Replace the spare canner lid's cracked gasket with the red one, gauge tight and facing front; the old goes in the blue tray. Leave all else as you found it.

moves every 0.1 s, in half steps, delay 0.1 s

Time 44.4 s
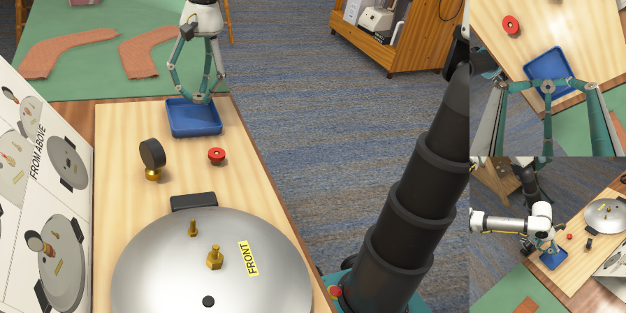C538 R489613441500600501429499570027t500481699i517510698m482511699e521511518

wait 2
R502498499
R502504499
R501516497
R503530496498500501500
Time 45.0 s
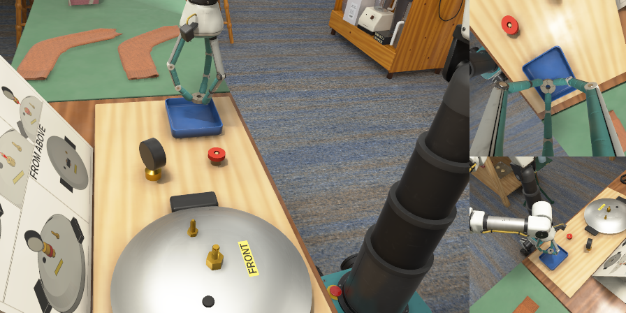C538 R489614441500600501429499571027t500481699i517510698m482511699e521512518

R503544496
R504546498
R504540498
R502530499
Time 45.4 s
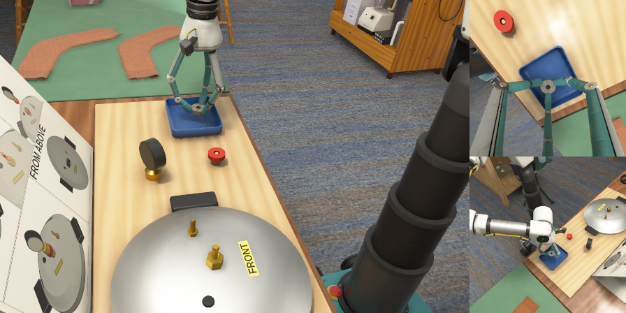C538 R489621441500600500429500570027t500481699i517510698m482511699e520515516

R502522499
R504514500
hold
hold
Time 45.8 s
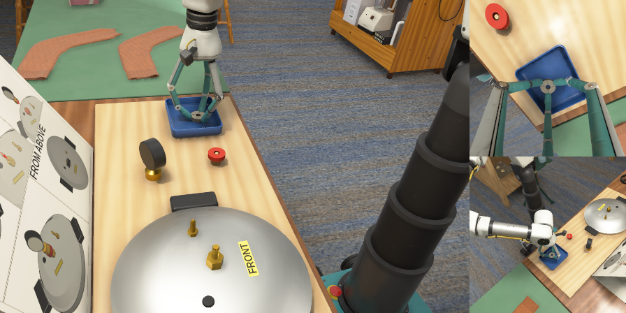C538 R489625441500600500429500571027t500481699i517510698m482511699e520516516

R502498499
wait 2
Rt500508498i491494497m510492496
Rt500499500i500500501m500500501
Ri501500500m499500500
Rt500499500i501501500m499501500
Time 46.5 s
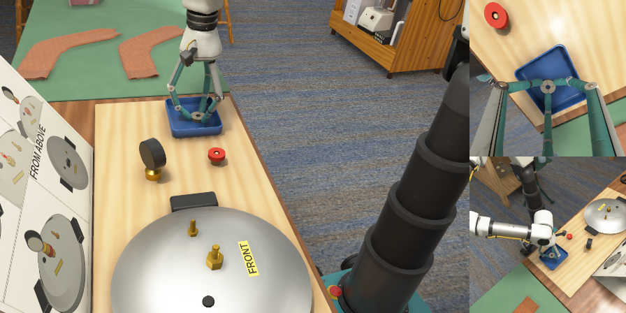C538 R489625441500600500429500571030t500480699i518511699m481512700e520516516

Rt500499499i501501499m499501499
Rt500498500i502501500m498501500
Rt500495500i504502500m497501500
Rt500495501
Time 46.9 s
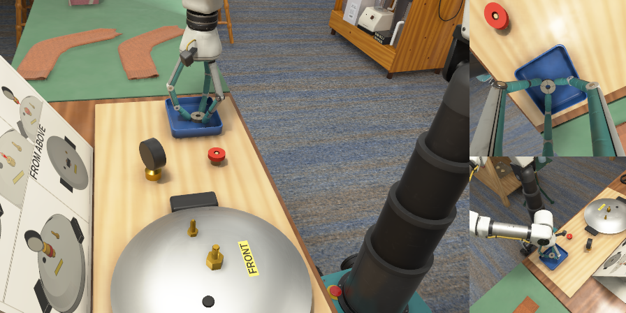C538 R489625441500600500429500571034t500477699i520512699m479513699e520516516

hold
hold
R504490498i501500501
R504478498
R503460496t500494500i505502500m495502500
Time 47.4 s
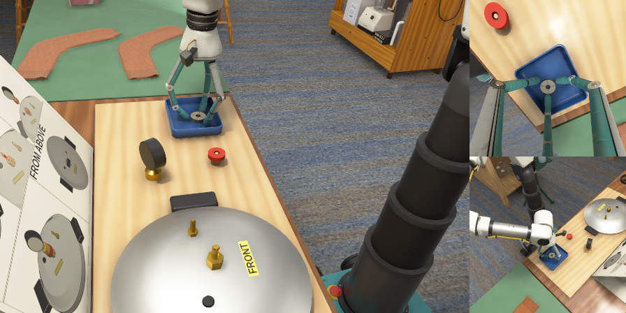C538 R489624441500600500429500570041t500473700i523514699m477514699e520516516

R503442494
R508438482t500496500
R515444462i501501500m499501500
R523462435e473494467
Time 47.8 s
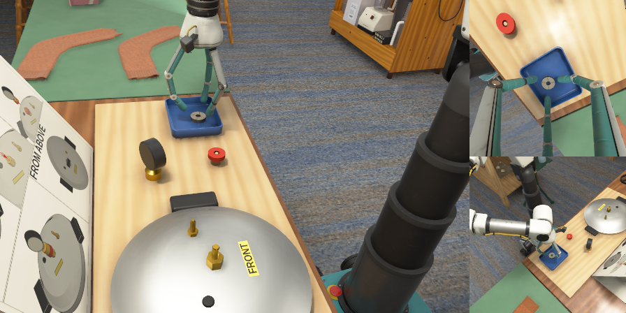C538 R489615439499600500429500571052t500467700i528516699m472516699e520513516

R530482410e456500442
R535496394
R540504386
R538504390500498500500
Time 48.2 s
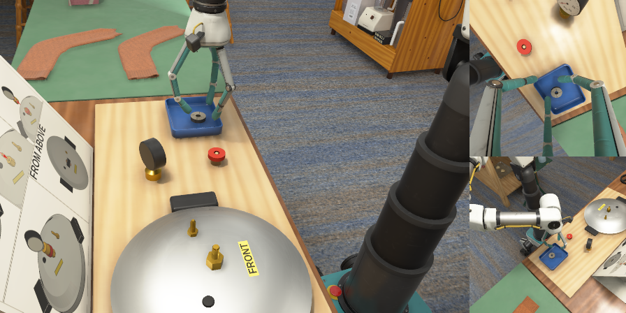C538 R494613424499600500429500571052t500467700i528516699m472516699e512514504

R534504401
R529502420
R523502442
R515500464
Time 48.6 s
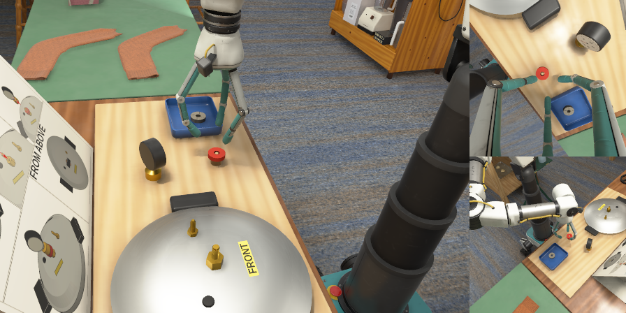C538 R499614408500600500429500570052t500467700i528516699m472516699e506517492

R508498482
R505498493
hold
hold
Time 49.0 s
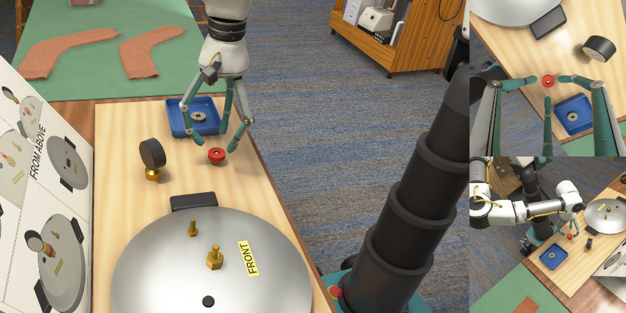C538 R501614405500600500429500570052t500467700i528516699m472516699e505517490

hold
R501508502
R502522504t500503500i498499500m502499500
R502532504t500503499i497498499m504498499
R503536501t500509498i490494498m511494498
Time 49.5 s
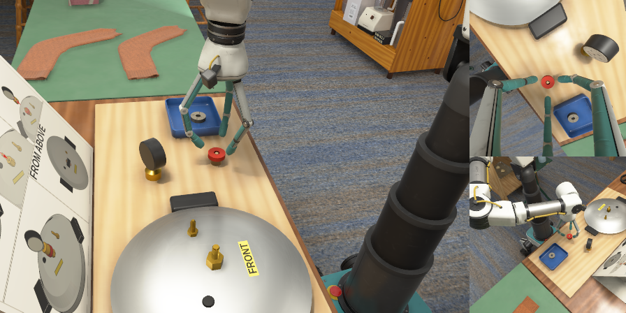C538 R500617405500600500429500570048t500470699i526515699m474515699e506519490

R502532499t500501500i499500500m501499500
R502524499500500500500t500506499i493496499m506496499
R502514499t500497501i504502501m496502501
Rt500498501
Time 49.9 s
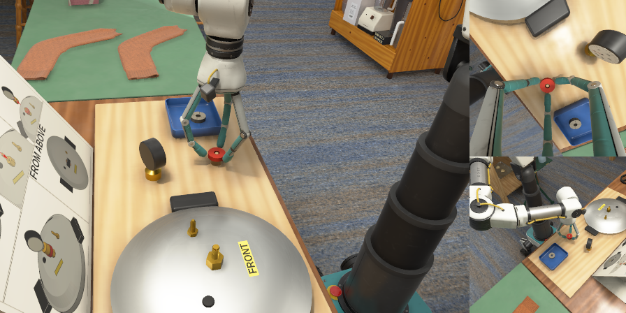C538 R500622405500600500429500570035t500475698i520512698m480512698e506521489

R504500498
Rt500502501i498499501m502499501
Rt500505500
Rt500506500i496498500m504498500
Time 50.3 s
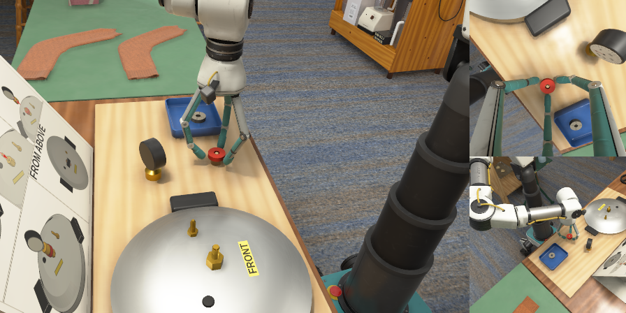C538 R500622405500600500429500570038t500475700i522513700m478513700e506521489

Rt500506500i495497500m505497500
Rt500506500m505497500
Rt500502500i496498500m501500500
Rt500505498i495497498m506496498
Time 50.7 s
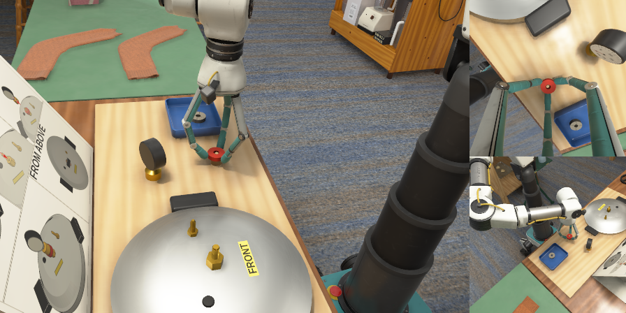C538 R500622405500600500428500570031t500480700i519511700m481511700e506521489

Rt500511496i487492495m514491495
Rt500513496i485491495m516490494
Ri486492495
hold
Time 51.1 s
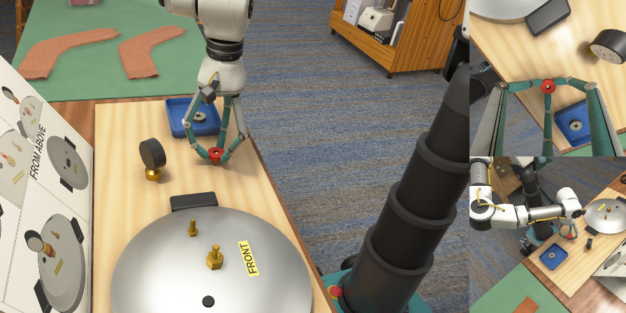C538 R500622405500600500428500570028t500481699i518510699m482511700e506521489

hold
R502488499
R502474499
R502458499e499476510
R504444498
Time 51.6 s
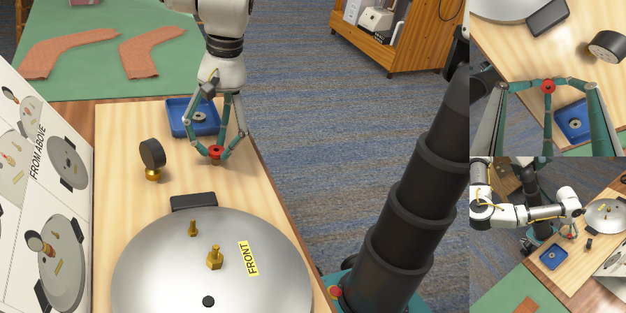C538 R500619405500600500428500570028t500481699i518510699m482511700e506520490

R503424494
R503410485
R504408461
R505422438502500499500
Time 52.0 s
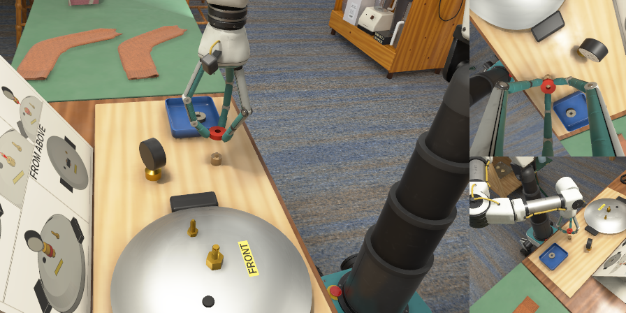C538 R500605403499600500429500570028t500481699i518510699m482511700e504514489

R505446410
R504470388
R506488378
R507496373e481504383
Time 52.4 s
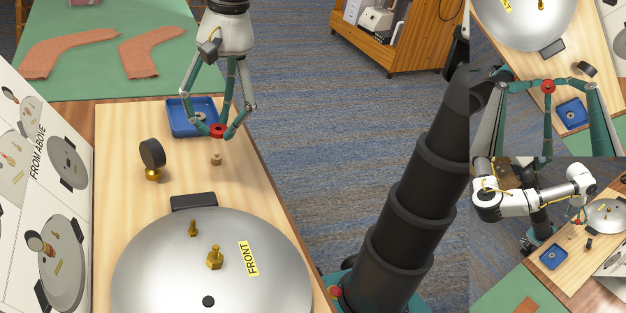C538 R501599386500600501429500570028t500481699i518510699m482511700e500512472

R507498373e488506383
R507500373e494502382
R507500375e502510387
R507500375e508506386
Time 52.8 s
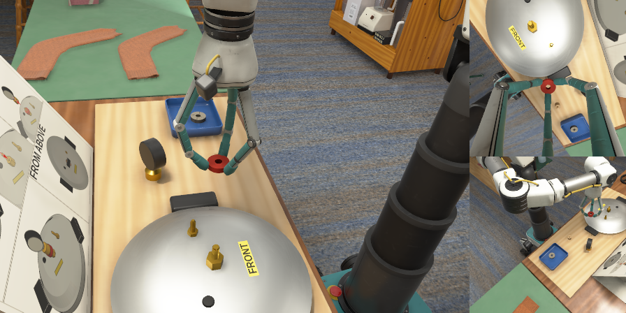C538 R502599364501600501429500570028t500481699i518510699m482511700e498513451

R507500375498500501500
R506500378i485492495m516489494
R506506391
R506512412t500514496i483491494m518488493
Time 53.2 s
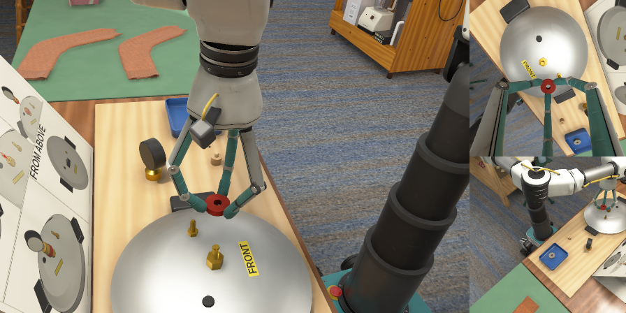C538 R502599343501600501429500570028t500481699i518511699m482511700e502514430

R505520443t500516495i481489493m520487492
R504522470
R501516490
Rt500515495m520486492
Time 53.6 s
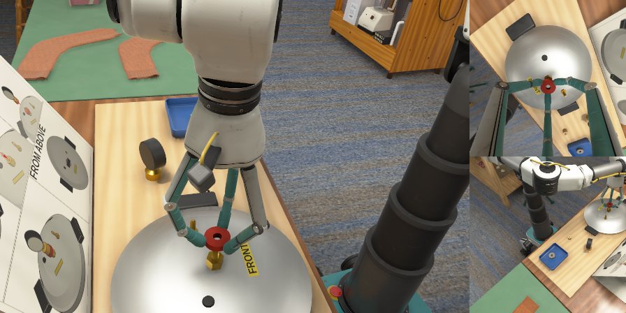C538 R503603335501600501429500570028t500481699i517511699m482511699e504516423

R502500499498500501500
hold
hold
hold
R504502498
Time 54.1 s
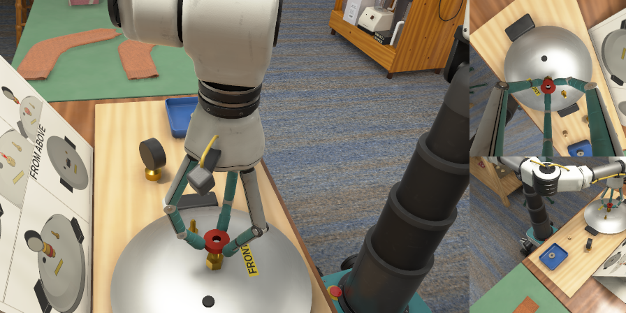C538 R502603335500600500429500570028t500481699i517511699m482511700e504517423

R504504498501500502500
R504506498
R504506498
R502506499
